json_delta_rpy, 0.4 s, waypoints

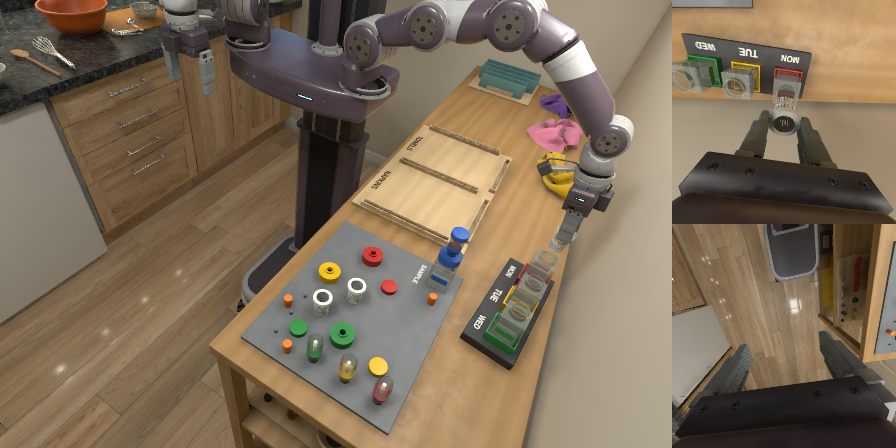R 325 -126 1197, 0 0 -100, 0 100 0, 94. L 117 754 1074, 3 15 -99, -99 17 -1, 41. Base. Camera 940 590 1641, -65 -31 -69, -52 85 10

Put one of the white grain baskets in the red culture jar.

{"right": {"position": {"x": 0.7, "y": -1.0, "z": -0.4}, "rotation": {"roll": 0.0, "pitch": 0.1, "yaw": 0.0}}, "left": {"position": {"x": -2.0, "y": 1.5, "z": -8.5}, "rotation": {"roll": 0.3, "pitch": 0.2, "yaw": 0.0}, "grip": 0.38}, "base": {"forward": 0.0, "left": -0.1, "turn_left": 0.0}}
